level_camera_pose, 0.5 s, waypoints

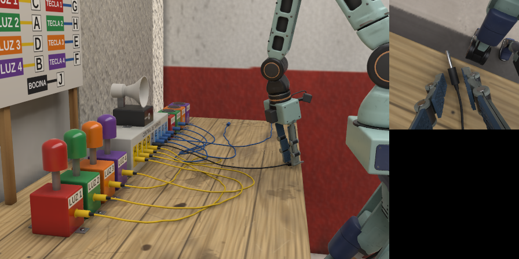R 294 376 1321, 24 96 11, 43 -1 -90, 30. Base. Camera 1205, 0 22 98, 100 -1 0
R573594580524596511543499410030 B500500500

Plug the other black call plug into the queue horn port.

R573595580524597511543499410000
